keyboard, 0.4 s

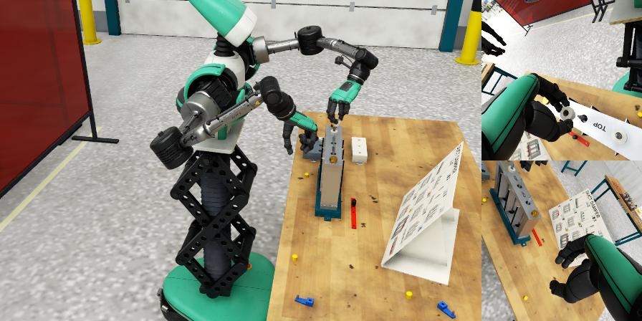R 163 660 1257, -2 100 -1, 91 2 42, 29, tips 16 25 124, 24 69 125, 7 69 125, -10 40 66, -21 39 59. L 333 711 1581, -1 100 1, 76 0 64, 19, tips 15 -26 124, 24 -61 125, 6 -59 125, -10 -42 56, -22 -42 51. Base. Camera 1012, 0 49 87, 100 0 0

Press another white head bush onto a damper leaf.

L> f6 s2 x15
